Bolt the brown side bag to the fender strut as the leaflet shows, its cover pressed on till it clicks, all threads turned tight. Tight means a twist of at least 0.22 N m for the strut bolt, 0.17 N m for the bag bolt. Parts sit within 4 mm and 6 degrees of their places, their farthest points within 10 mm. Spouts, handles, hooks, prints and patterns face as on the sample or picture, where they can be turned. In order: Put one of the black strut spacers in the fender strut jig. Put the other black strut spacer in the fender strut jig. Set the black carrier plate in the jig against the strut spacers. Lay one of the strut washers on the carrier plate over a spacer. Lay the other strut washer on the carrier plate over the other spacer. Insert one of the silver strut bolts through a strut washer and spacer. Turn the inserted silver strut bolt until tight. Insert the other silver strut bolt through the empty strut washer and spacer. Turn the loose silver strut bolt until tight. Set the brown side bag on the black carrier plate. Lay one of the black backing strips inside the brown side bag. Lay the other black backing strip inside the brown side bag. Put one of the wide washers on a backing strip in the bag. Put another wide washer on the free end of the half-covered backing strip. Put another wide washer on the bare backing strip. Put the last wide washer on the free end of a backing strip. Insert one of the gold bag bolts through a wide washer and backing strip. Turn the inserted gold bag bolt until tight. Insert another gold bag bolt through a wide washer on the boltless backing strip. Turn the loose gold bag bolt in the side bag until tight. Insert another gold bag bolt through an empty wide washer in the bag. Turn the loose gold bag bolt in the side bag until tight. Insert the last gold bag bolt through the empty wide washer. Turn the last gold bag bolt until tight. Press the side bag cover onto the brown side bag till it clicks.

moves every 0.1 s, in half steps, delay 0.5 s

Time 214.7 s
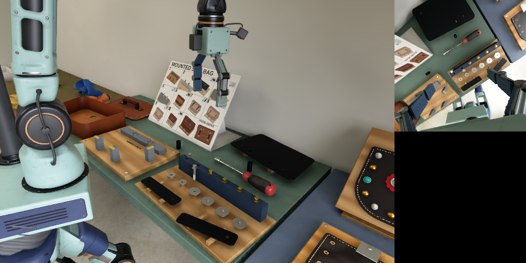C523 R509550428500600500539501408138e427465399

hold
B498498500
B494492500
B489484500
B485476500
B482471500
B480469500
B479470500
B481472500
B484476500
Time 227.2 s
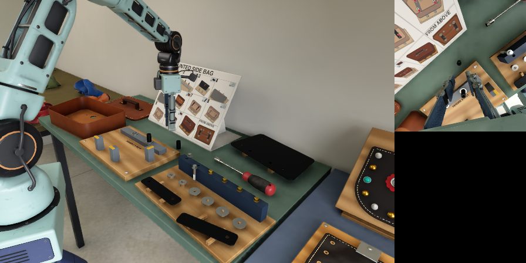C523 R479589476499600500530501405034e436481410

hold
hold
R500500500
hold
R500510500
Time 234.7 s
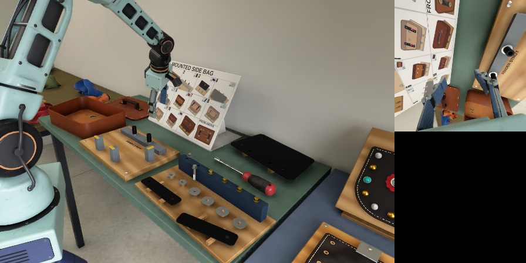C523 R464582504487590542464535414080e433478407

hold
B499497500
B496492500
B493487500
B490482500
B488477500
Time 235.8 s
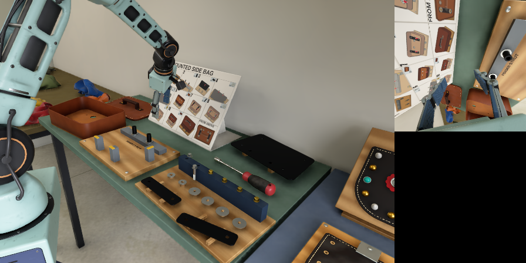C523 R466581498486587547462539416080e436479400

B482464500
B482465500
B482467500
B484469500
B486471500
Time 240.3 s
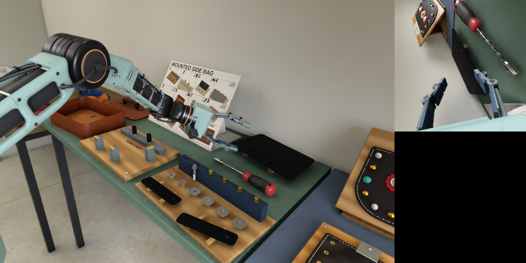C523 R538593457591540506460591497080e445519381

hold
hold
hold
R504502501
R507504501
R510506501
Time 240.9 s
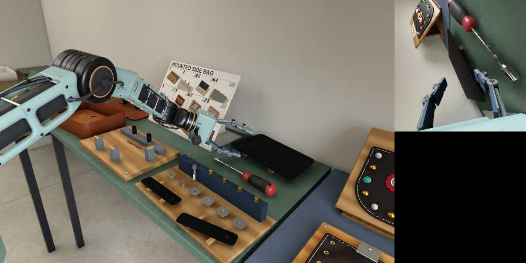C523 R540598457591540505460591497080e446526383

R510504501501500501500
R510506501
R509506503
R509506503
R509504503
R510504501
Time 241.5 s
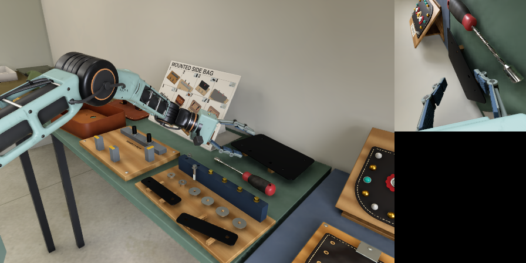C523 R542599457591541505460591498080e447528383

R510504501
R510504501
R509504503
R509504503
R510504501
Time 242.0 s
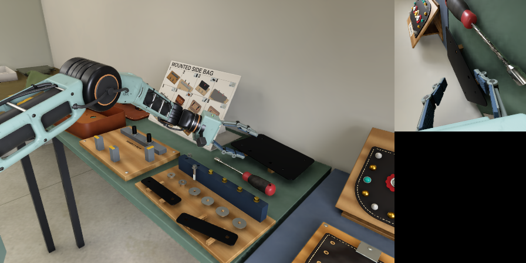C523 R544600458591541506459591498080e448530383

R508502500500500497500
R507502501501500493500
R507502501501498487500
R508500500501500482500
R508498500500500477500
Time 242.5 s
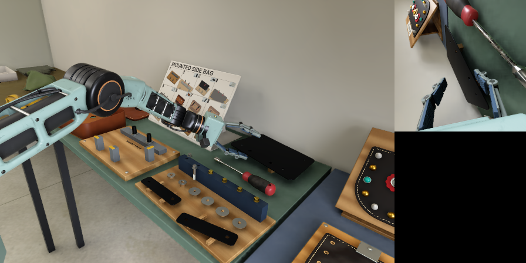C523 R547601458591541506459591498080e450533383

R508498500500500475500
R506496500501500479500
R504498501501500484500
R507498501501500490500
R507500501
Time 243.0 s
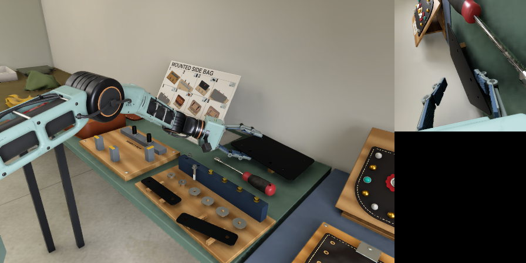C523 R549602458594533506467594499080e449537385

R506500500
hold
hold
hold
R500500500500500500460
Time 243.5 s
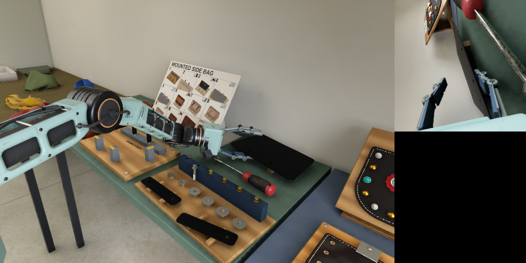C523 R551601459599516506484599500080e447545387

R500500500500500500460
R500500500500500500460
R500496500500500500460
R503492500500500500460
R503494500500500500460
R501496499500500500464
hold
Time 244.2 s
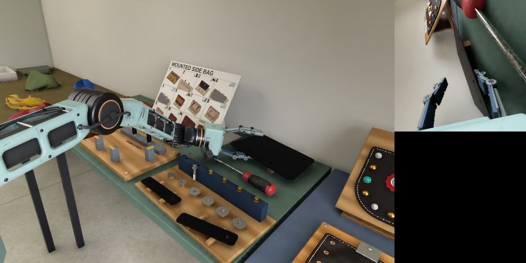C523 R552602459598516506484599499074e447546387

hold
hold
hold
hold
R499492499501500499500
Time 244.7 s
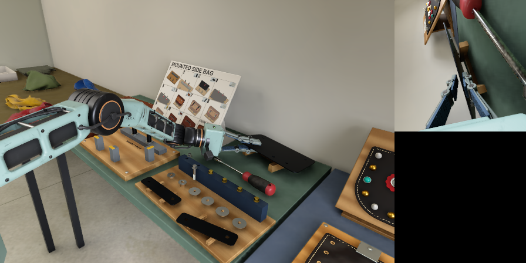C523 R552602459598517506483599499008e447546387

R497490497501500501500
R497490494500502503500
R496492493500502503500
R497494494
hold
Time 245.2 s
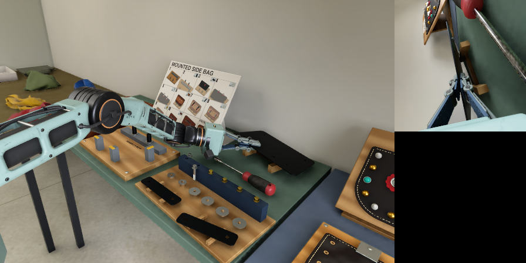C523 R552602459598518506482598499003e447545387

hold
hold
R499480499501502493500
R500462497501502487500
R500442500503500477500
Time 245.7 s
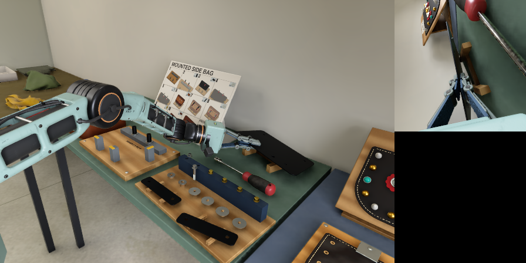C523 R552601458597522506478598499003e448541386

R500432500503498472500
R497434500503498472500
R499434499503500472500
R499440496500502477500
R499454499500502486500
R499472499501500490500
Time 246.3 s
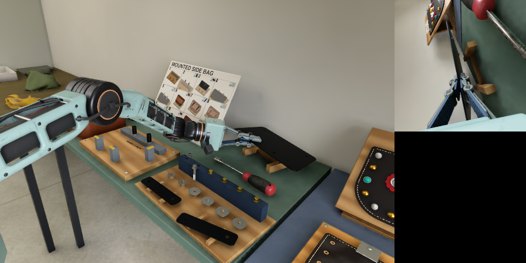C523 R552595458599516505484599500003e447540387

R499486499
hold
R499492499500500492500
hold
hold
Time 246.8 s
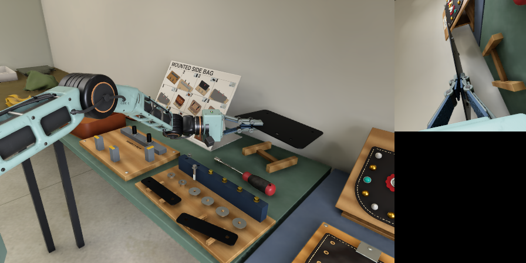C523 R552583458600501506499600500003e444537387

hold
hold
R499490499
R499488499
R497488497
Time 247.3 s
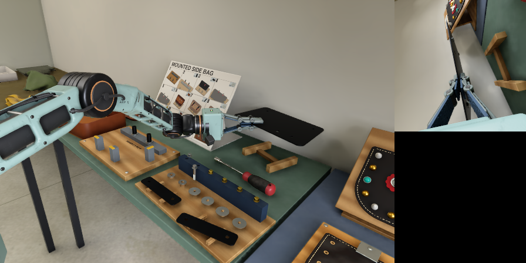C523 R552581458600499506501600501003e444537387

hold
hold
hold
B498497500
B492491500
B485483500
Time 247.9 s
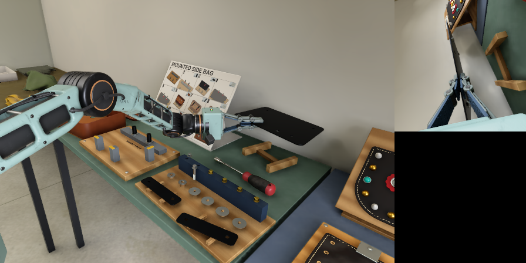C523 R552580458600499506501600501003e444536387

B479475500
B476471500
B475469500
B476471499
B478475499
B483481500
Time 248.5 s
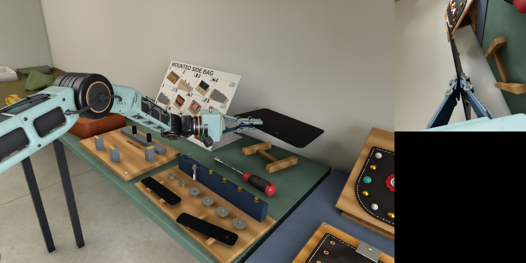C523 R550581453600499506501600500003e442536383

B490488500
hold
hold
hold
hold
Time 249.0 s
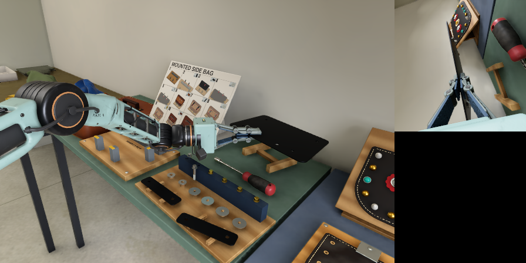C523 R544580433600499506501600501003e437536363

R500490497
hold
hold
R484494499501494493500
R467494502501484493500
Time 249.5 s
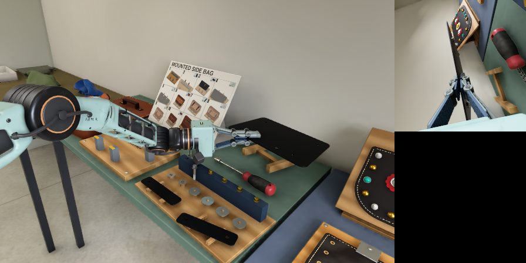C523 R543580430600499506501600500003e435536359

R446492503500476494500
R436488502499472493500
R428490505499468493500
R427490506500468494500
R424492506500468494500
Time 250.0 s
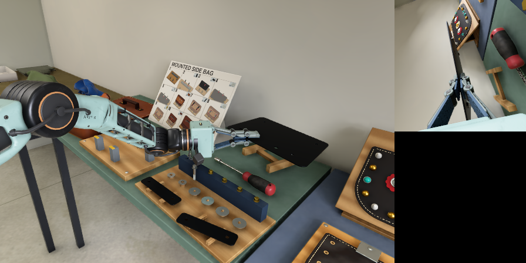C523 R541581430599498510502600501003e435535359

R424490506501468493500
R427490506503468494500
R424490506503466494500
R424490506504468493500
R425490508504468493500
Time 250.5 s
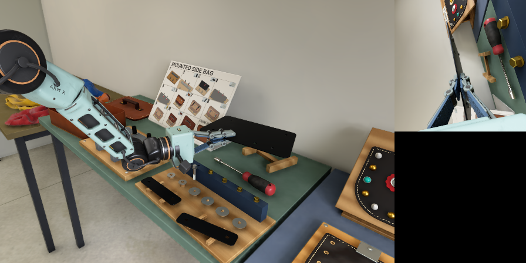C523 R525581431592499538501600500003e427516356

R425490508504466496500
R425490505504466496500
R427490506506466494500
R428490508506466494500
R431488508507466496500
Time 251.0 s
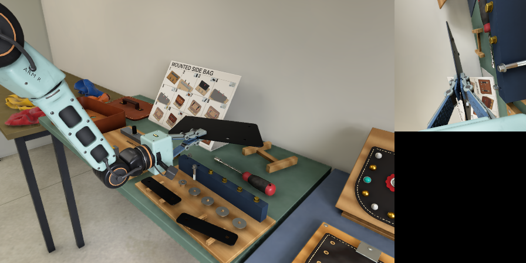C523 R501581433572499570502600499003e424505351

R429488506507464496500
R428490508507464496500e504502501
R429490506506466497500e506506503
R427488506507466499500e507508504
R428490505507466499500e509512506
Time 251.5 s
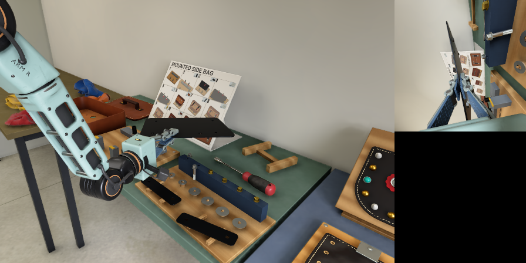C523 R483581434546501589502600499003e425500346

R431494505507466499500e509516508
R434498505507468499500e509520511
R436504505507476499500e504524516
R446516503508486500500e503530520
R466534500e510542527
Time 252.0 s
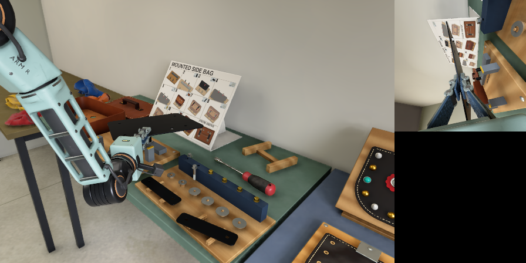C523 R461581435508501600502600498003e426499345

R486546500e516550530
R499542499504500501500e516548524
R499530499e514540517
R499510499e513528510
Re506514506
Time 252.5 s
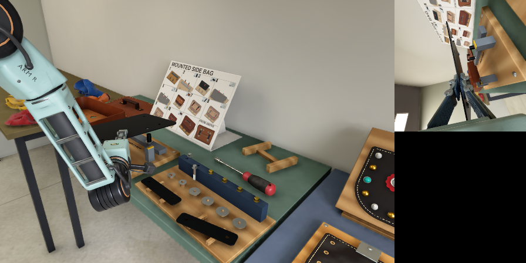C523 R445585436485501599503600500003e427502347

hold
R499492499
hold
hold
hold
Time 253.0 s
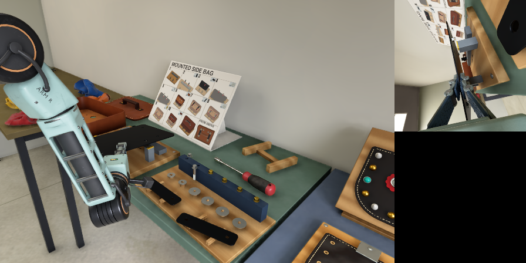C523 R444595436485501599503600499003e429511352

hold
R500494500
hold
hold
R501494499
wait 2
R497494500
R496498499511500506500
R496500499516498510500
R497502500514498508500
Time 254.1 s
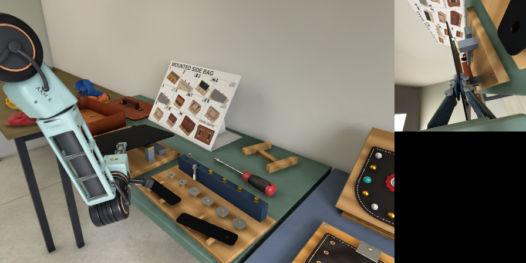C523 R444595436485501599503600499003e429511352

R497500500511500506500
R496500499509500503500
R499502499
R500500500
R500502500
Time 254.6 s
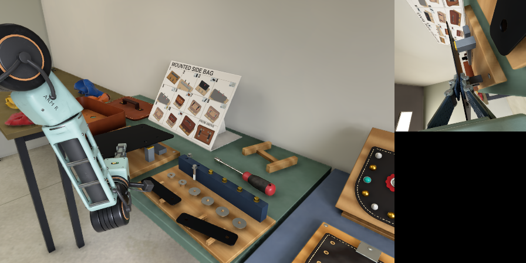C523 R444596436484497599499600503003e431514353

R499504499
R499506499506500503500
hold
R500496500503500503500
hold
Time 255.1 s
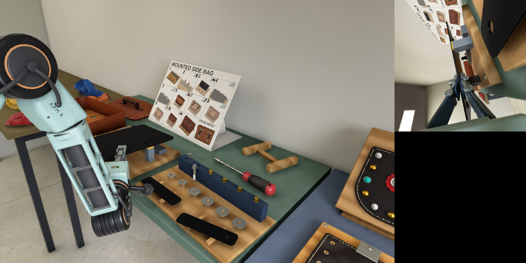C523 R444597436484495599498600505003e432517354

hold
hold
hold
hold
R500496500506500500500
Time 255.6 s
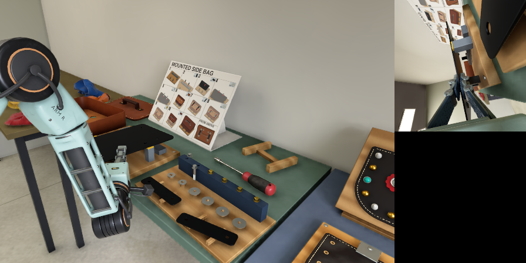C523 R444598436484494599499600506003e433518354

hold
hold
hold
R500500500500500500512
hold
hold
R500504500501500501500
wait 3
